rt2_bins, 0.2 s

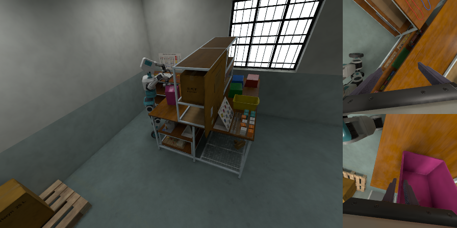R 336 -252 1069, -12 -56 -82, 97 -23 2, 25. L 408 340 1139, 34 0 -94, 92 23 33, 128. Base. Camera 349 -2477 2210, 0 81 -58, 99 -8 -11

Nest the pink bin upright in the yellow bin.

0 128 128 128 128 128 128 255 128 128 128 128 128 128 0 128 128 128
